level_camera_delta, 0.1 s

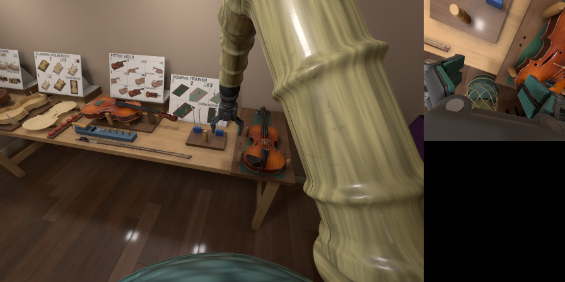R 71 538 645, 0 100 -2, 99 0 -14, 112. Base. Head -5 43. Camera 706, 0 68 73, 100 0 0

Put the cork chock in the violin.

R455503526501504501500 B500500500
